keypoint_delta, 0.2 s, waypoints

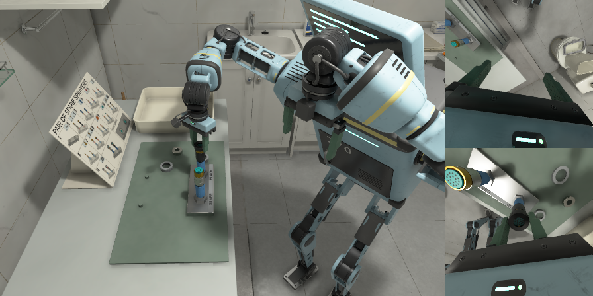R -81 738 899, 0 100 0, -77 0 64, 41. L 189 462 580, 0 100 0, 66 0 -75, 110. Base. Camera 912, 0 64 77, 100 0 0

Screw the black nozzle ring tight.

R500501500485500493515500506 L500500500 B500500500
